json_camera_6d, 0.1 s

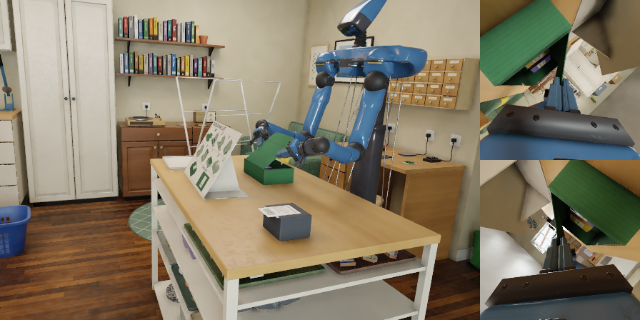R 107 -74 1878, -8 54 -84, 57 72 41, 5. L 186 -25 1684, -70 16 69, -57 -72 -41, 5. Base. Camera 1309, 5 -97 -22
{"right": {"position": [0.107, -0.074, 1.878], "rotation": [-0.820, 0.443, 0.361, 0.566, 0.718, 0.405], "gripper": 0.005}, "left": {"position": [0.186, -0.025, 1.684], "rotation": [-0.431, 0.677, -0.597, -0.566, -0.718, -0.405], "gripper": 0.005}, "base": [0.000, 0.000, 0.000]}

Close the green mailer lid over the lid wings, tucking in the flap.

{"right": {"position": [0.107, -0.071, 1.878], "rotation": [-0.823, 0.441, 0.359, 0.563, 0.721, 0.405], "gripper": 0.006}, "left": {"position": [0.186, -0.023, 1.685], "rotation": [-0.433, 0.672, -0.600, -0.563, -0.722, -0.403], "gripper": 0.006}, "base": [0.000, 0.000, 0.000]}
